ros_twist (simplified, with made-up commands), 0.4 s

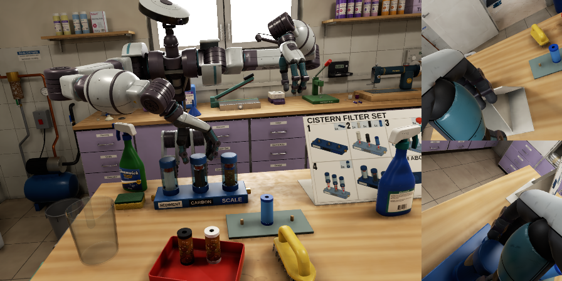R 665 114 165, 1 0 -100, -36 93 0, 63, tips 21 16 153, 30 100 155, 6 100 155. L 506 475 352, 1 0 -100, -96 -27 -1, 46, tips 21 -25 153, 30 -91 155, 5 -92 154. Base. Camera 1613 166 522, -95 0 -31, 2 100 -7

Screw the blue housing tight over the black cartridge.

right_twist: {linear: {x: 0.003, y: 0.001, z: 0.000}, angular: {x: 0.00, y: 0.01, z: 1.94}}
right_gripper: {position: 0.062}
right_thumb: {thumb_x: 0.000, thumb_y: 0.000, thumb_z: 0.000}
right_index: {index_x: 0.000, index_y: 0.000, index_z: 0.000}
right_middle: {middle_x: 0.000, middle_y: 0.000, middle_z: 0.000}
left_twist: {linear: {x: 0.000, y: 0.000, z: 0.000}, angular: {x: 0.00, y: 0.00, z: 0.00}}
left_gripper: {position: 0.046}
left_thumb: {thumb_x: 0.000, thumb_y: 0.000, thumb_z: 0.000}
left_index: {index_x: 0.000, index_y: 0.000, index_z: 0.000}
left_middle: {middle_x: 0.000, middle_y: 0.000, middle_z: 0.000}
cmd_vel: {linear: {x: 0.000, y: 0.000}, angular: {z: 0.000}}
